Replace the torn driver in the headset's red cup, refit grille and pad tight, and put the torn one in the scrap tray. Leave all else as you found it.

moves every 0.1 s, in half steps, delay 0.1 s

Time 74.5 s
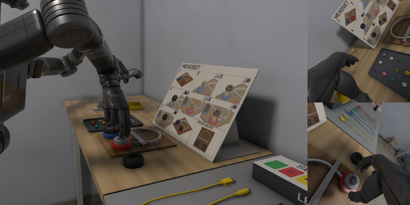C512 R473559435500600500537500407057t515510625i524582625m506582626r490540566l479539559e451481388 L453531530500600499401500514096t515512623i521394624m504394625r487393622l472396602e380518584

Rt500510499i499495500m500494499r500500499l500501499
R498508499t500504500i500498500m500498500r500501500l500501500
R499522497503500499500t499500500r500500501
R498532495t500501500i500496500m500496500r500500501
R498530495t500504500i500495500
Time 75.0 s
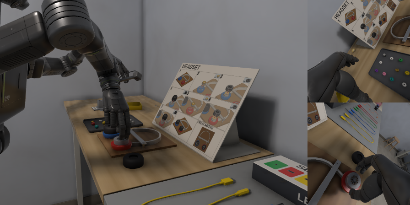C512 R473563435500600500538500407050t515514624i524579625m506579625r490540566l478540559e452483388 L453531530500600499401500514096t515512623i521394624m504394625r487393622l472396602e380518584

R497520497i500495500m500495500l501499500
R499508497500500500500t500505500i500499500m501500500
R498500499t500509499i499495499m500496499r500500499
Rt502527493i498486497m500487496r500500497l500501498
Rt504542484i498478494m499479492l500500497
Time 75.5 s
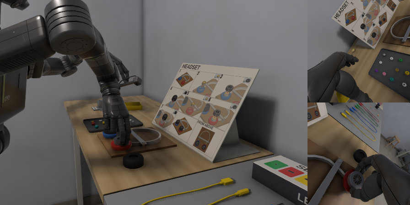C512 R473565434500600500537500407041t515519624i524575625m506575625r490540565l479539559e453485388 L453531530500600499401500514096t515512623i521394624m504394625r487393622l472396602e380518584

R499498497500490500500t505544482i498476493m499477491r500500497
R499498497500450500500t505545481i497474493m499476491r500500497l501500498
R500498496500408500500r500500497l501501498e486478452
R500498496500384500500r500500497l501501498
R499498497500380500500r500500497l500500498e475482413
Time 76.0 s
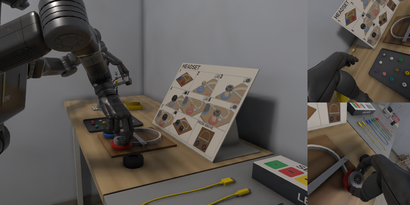C512 R473565434499600500584500446039t516520624i523574625m504574625r490540560l479540555e451482380 L453531530500600499401500514096t515512623i521394624m504394625r487393622l472396602e380518584

R499498497500380500500
R499500497502378501500t503545481r500501497l500500498e461502389
R499500497502378501500
R499498497503382499500e452510400
R499500497501396498500r499501499l500501499
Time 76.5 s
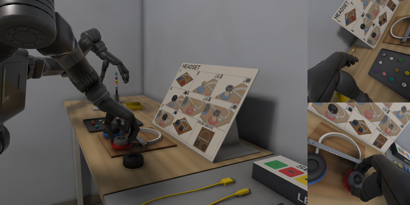C512 R473565434499600500594501535039t516520624i523574625m504574625r491541557l479540552e441482355 L453531530500600499401500514096t515512623i521394624m504394625r487393622l472396602e380518584

R499500497500412500500e469490460
R499500497499422502500e479474489
R501500498502432501500t502545481r500501499l500501499
R501500498503440499500e494498493
R501500498503446499500e503540477
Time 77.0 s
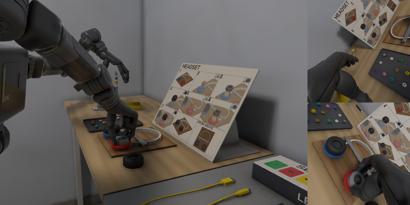C512 R473565434500600499553501585039t515520624i523574625m504574625r490542556l478541551e436479350 L453531530500600499401500514096t515512623i521394624m504394625r487393622l472396602e380518584

R501500498500448500500e508570466
R501500498499444502500
R501500498499434502500
R501498498502424501500
R501498498502416501500e529556519
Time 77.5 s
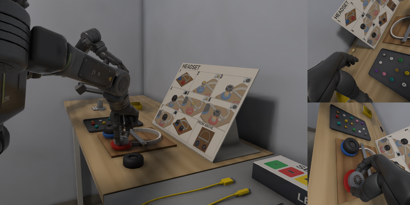C512 R473565434500600499504501600039t515520624i523574625m504574625r490542556l478542551e439496345 L453531530500600499401500514096t515512623i521394624m504394625r487393622l472396602e380518584

R500500500502400501500
R500498500500386500500e552536571
R500498500500380500500
R499498502500378500500e550518596
R499498502499376502500
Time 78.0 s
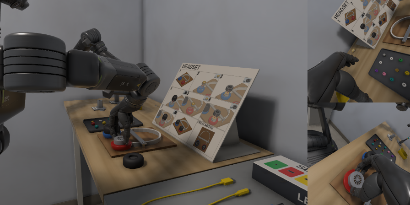C512 R473565434501600500422501563039t515520624i523574625m504574625r490542556l478542551e450504360 L453531530500600499401500514096t515512623i521394624m504394625r487393622l472396602e380518584

R499498502499376502500e538504608
R499498502499378502500
R499498502500396500500t501529492i499485497m501486496r500501500e518492580
R497498501498436499500t500505500i500497500m500497500r500501500
R497498501498476499500t500499500i500501500m500501500r500499500
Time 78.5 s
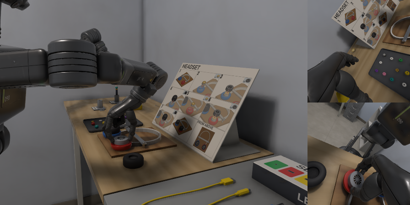C512 R473565434501600501402501480040t515519625i524574626m505574625r490543556l478542551e456504380 L453531530500600499401500514096t515512623i521394624m504394625r487393622l472396602e380518584

Rt499499500i499501500m499501500r500499500
Rt499499499i499502499m500502499
Rt499498500i499502500m500502500
Rt499493499i500506500m500506500r500499502l500499501
Rt500495500i501506500m501505500r500499503l500499503
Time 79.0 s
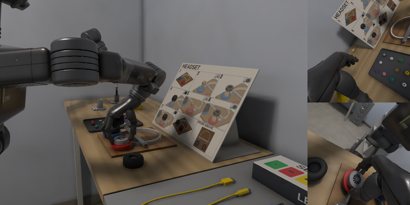C512 R473565434500600500402500478048t515515624i523578626m505578625r490541556l478541551e456504381 L453531530500600499401500514096t515512623i521394624m504394625r487393622l472396602e380518584

R499498497500518500500t500498500i501503500m501503500r500499507l501497504
R499498497500560500500t500502500i501499500m501499500l501499505
R499498497500598500500i500497500m501498500r500500505e485506430
R498498495500618500500r500500503l500500503
R497498497500622500500t500501500e465494400
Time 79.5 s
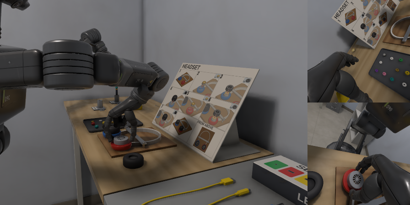C512 R473565434501600499405501532051t515513624i524580625m506579625r490540564l479539557e454505369 L453531530500600499401500514096t515512623i521394624m504394625r487393622l472396602e380518584

R496498498502624501500r500500502l500500502
R498496499503622499500e449480402
R499496497501622498500
R498496499501618498500e448458429
R498498499502606501500
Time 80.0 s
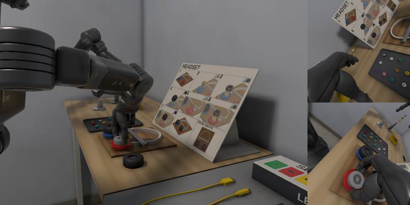C512 R473566434500600498479502598050t515514624i524579625m506579625r490540566l479539559e442500348 L453531530500600499401500514096t515512623i521394624m504394625r487393622l472396602e380518584

R497498501503592499500e468434479 Le503500499
R498498499501582498500e476418505
R498496499501568498500
R498496499500560500500e490436524
R498498499501556503500e496470514
